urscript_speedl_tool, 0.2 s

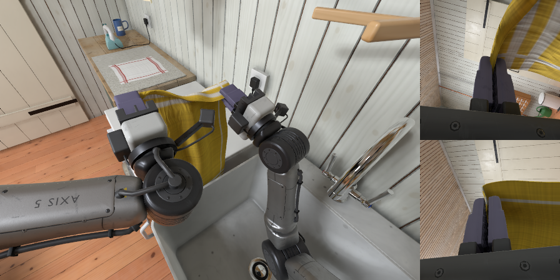R 42 234 380, -60 -28 75, -16 96 23, 3. L -136 184 270, -50 -27 82, -16 96 22, 2. Base. Head -25 45. Camera 1435, 0 71 70, 100 0 0

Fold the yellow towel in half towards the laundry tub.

speedl(in_tool([0.009, 0.085, 0.108, -0.12, 0.00, 0.01]), a=5) # right
rq_move(242) # right
speedl(in_tool([-0.006, 0.085, 0.120, -0.10, 0.00, -0.03]), a=5) # left
rq_move(251) # left
set_base([0.000, 0.000, 0.00])
set_head([0.00, 0.00])
